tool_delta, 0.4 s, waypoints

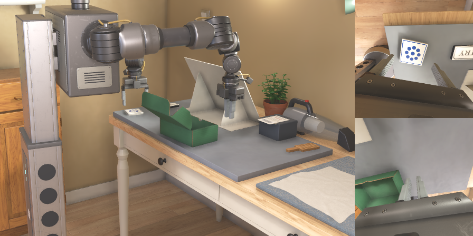R 214 577 1935, 0 100 0, 61 0 -79, 15. L -196 650 2377, 1 100 0, 94 -1 34, 99. Base. Camera 733, 0 29 96, 100 -1 0

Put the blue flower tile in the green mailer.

R500500501 L509494545500500497500 B500500500
